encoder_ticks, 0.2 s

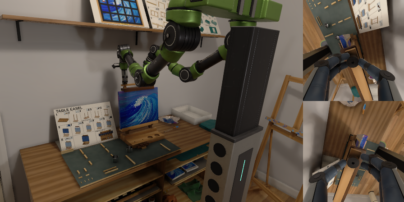R joints -8 47 73 12 -88 167, 728 -110 459, -14 0 -99, -90 -41 13, 33, tips 0 -26 145, 12 25 147, -12 24 147. L joints -8 47 73 11 -88 168, 730 109 457, -14 0 -99, 91 -40 -12, 19, tips 0 18 144, 12 -17 146, -12 -18 145. Torso joints 805. Base. Camera -545 857 773, 75 -59 -29, -61 -79 6
1962,2579,2876,2180,1042,3953,33,0,-26,145,12,25,147,-12,24,147,1961,2578,2873,2175,1051,3957,19,0,18,144,12,-17,146,-12,-18,145,805,0,0,2048

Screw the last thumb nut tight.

1962,2578,2876,2180,1042,3953,33,0,-26,145,12,24,146,-12,25,147,1965,2583,2864,2206,1044,3910,4,0,-6,132,12,2,138,-12,1,138,805,0,0,2048
